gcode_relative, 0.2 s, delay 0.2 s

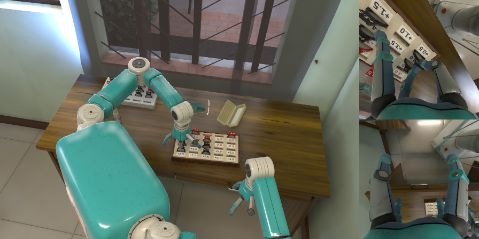R 397 -278 182, 0 0 -100, 0 100 0, 126, tips 0 -73 123, 72 0 123, 0 72 123, -72 0 123. L 380 127 72, -1 0 -100, -63 -78 0, 0, tips 0 7 123, 81 0 120, 0 -6 123, -76 0 122. Base. Camera -80 -592 1197, 35 56 -75, 85 -53 0

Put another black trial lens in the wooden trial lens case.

T2 G91 G1 X0.0 Y-1.1 Z-2.6
